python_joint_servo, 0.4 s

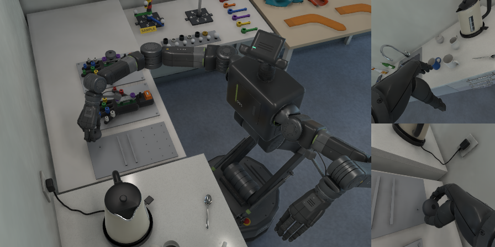R joints 90 42 -75 58 98 -64 -29, 659 -283 947, 1 1 -100, 75 66 2, 46, tips 15 15 125, 24 75 125, 6 76 125, -10 40 58, -21 40 53. L joints 33 105 12 95 105 -91 8, 353 504 1198, 0 0 -100, -100 0 0, 96, tips 15 12 123, 21 -106 124, 4 -106 125, -13 -107 122, -28 -104 102. Torso joints 241. Base. Camera 914 705 2250, -37 -50 -78, -83 55 4
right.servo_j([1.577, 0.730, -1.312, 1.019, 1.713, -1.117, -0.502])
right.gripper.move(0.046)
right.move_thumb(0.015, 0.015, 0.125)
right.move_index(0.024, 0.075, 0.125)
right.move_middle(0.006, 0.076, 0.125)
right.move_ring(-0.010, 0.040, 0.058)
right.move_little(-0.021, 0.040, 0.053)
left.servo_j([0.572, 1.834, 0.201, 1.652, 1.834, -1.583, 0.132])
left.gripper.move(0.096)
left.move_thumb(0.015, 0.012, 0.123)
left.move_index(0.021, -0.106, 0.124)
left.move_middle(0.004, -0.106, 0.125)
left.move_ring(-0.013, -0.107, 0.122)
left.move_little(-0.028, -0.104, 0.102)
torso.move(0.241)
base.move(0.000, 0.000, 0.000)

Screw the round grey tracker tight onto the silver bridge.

right.servo_j([1.596, 1.015, -1.291, 1.359, 1.747, -1.174, -0.415])
right.gripper.move(0.031)
right.move_thumb(0.016, 0.033, 0.122)
right.move_index(0.022, 0.067, 0.124)
right.move_middle(0.006, 0.067, 0.123)
right.move_ring(-0.010, 0.041, 0.057)
right.move_little(-0.021, 0.041, 0.052)
left.servo_j([0.574, 1.830, 0.198, 1.655, 1.830, -1.582, 0.133])
torso.move(0.242)
